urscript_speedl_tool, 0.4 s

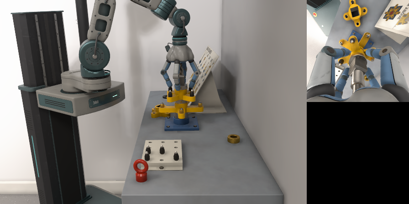R 98 302 1248, 0 100 0, 95 0 -31, 69, tips 0 -44 157, 44 0 158, 0 44 157, -44 0 157. Base. Camera 482, -1 29 96, 100 4 0

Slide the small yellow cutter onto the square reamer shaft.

speedl(in_tool([0.001, 0.001, -0.114, 0.00, 0.00, 0.00]), a=5)
rq_move(148)
set_thumb([0.000, 0.003, 0.000])
set_index([0.000, 0.000, 0.000])
set_middle([0.000, 0.000, 0.000])
set_ring([0.000, 0.000, 0.000])
set_base([0.000, 0.000, 0.000])
